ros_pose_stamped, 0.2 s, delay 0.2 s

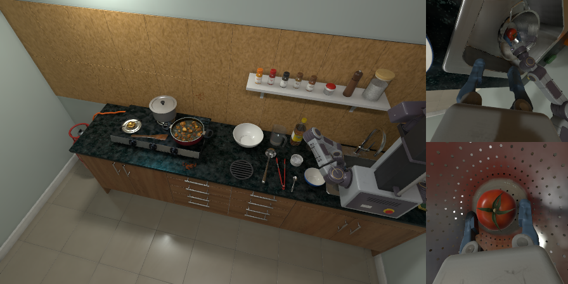R 377 -178 723, 38 27 -88, 57 -82 0, 72. L 295 58 985, 17 -46 -87, 30 -82 49, 40. Base. Camera -785 737 2336, 63 14 -77, 23 -97 1
right_pose: {position: {x: 0.3773, y: -0.1777, z: 0.7233}, orientation: {x: -0.925, y: -0.292, z: -0.231, w: 0.073}}
right_gripper: {position: 0.0720}
left_pose: {position: {x: 0.2953, y: 0.0581, z: 0.9845}, orientation: {x: 0.952, y: 0.169, z: 0.044, w: 0.252}}
left_gripper: {position: 0.0400}
base: {forward: 0.0000, left: 0.0000, turn_left: 0.000}

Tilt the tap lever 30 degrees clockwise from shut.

right_pose: {position: {x: 0.3676, y: -0.1851, z: 0.7530}, orientation: {x: -0.925, y: -0.292, z: -0.231, w: 0.073}}
left_pose: {position: {x: 0.2952, y: 0.0579, z: 0.9847}, orientation: {x: 0.952, y: 0.169, z: 0.044, w: 0.252}}
base: {forward: 0.0002, left: 0.0000, turn_left: 0.000}
